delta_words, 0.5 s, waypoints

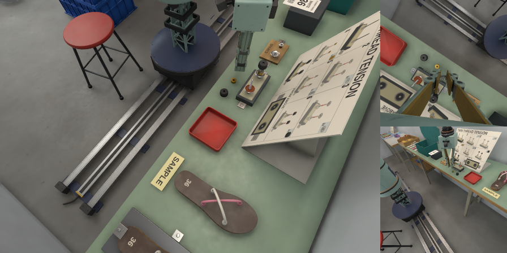R 123 553 517, 0 100 0, 15 0 99, 19. Camera 1381, -6 89 46, 100 7 0

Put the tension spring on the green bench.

R right 8 down 14 away 16 ccw 45 close 6
